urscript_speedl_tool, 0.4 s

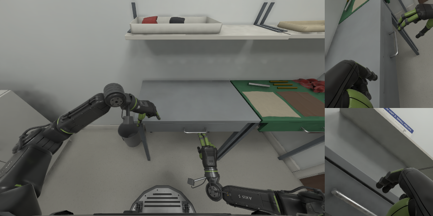R 213 577 288, -1 42 91, 0 -91 42, 80, tips 15 -1 124, 24 94 126, 7 94 125, -10 40 66, -22 39 59. L -65 431 325, -2 100 5, -92 0 -39, 65, tips 15 9 124, 15 -100 126, 6 -43 74, -10 -40 66, -22 -39 60. Base. Head 0 46. Camera 1285, 0 72 69, 100 0 0

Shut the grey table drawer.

speedl(in_tool([-0.013, -0.004, -0.051, 0.04, 0.00, 0.00]), a=5) # right
rq_move(15) # right
set_thumb([0.000, -0.011, 0.000]) # right
set_index([0.000, 0.010, 0.000]) # right
set_middle([0.000, 0.013, 0.000]) # right
set_ring([0.000, 0.000, 0.000]) # right
set_little([0.000, 0.000, 0.000]) # right
speedl(in_tool([0.008, 0.008, -0.001, 0.00, 0.00, -0.02]), a=5) # left
rq_move(72) # left
set_thumb([0.000, 0.004, -0.001]) # left
set_index([0.000, -0.005, -0.003]) # left
set_middle([0.000, 0.000, 0.000]) # left
set_ring([0.000, 0.000, 0.000]) # left
set_little([0.000, 0.000, 0.000]) # left
set_base([0.000, 0.000, 0.000])
set_head([0.00, 0.00])
